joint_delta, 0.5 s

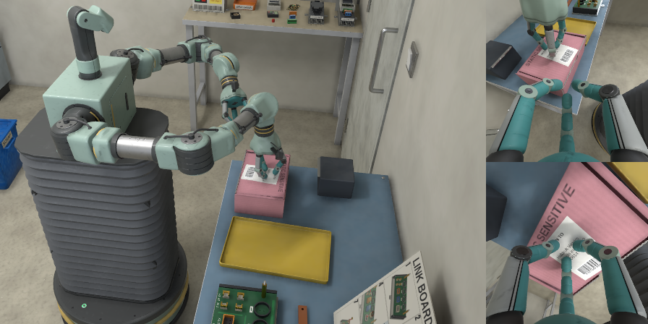R joints 98 16 -92 79 -123 107 27, 581 -50 91, 12 0 -99, -99 -5 -12, 25, tips 0 -22 147, 18 9 146, -17 9 145. L joints 74 57 -67 125 -104 53 -81, 472 91 149, 32 -78 -55, -75 -56 36, 18, tips 0 17 146, 14 -8 147, -15 -9 146. Torso joints 247. Base. Camera 625 -1232 1055, -8 78 -62, 99 12 3

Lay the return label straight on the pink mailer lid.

R491529511620484516619514t500500500i505508502m492510504 L500500500499501500499501t500500500i500500500m501500500 B500500500
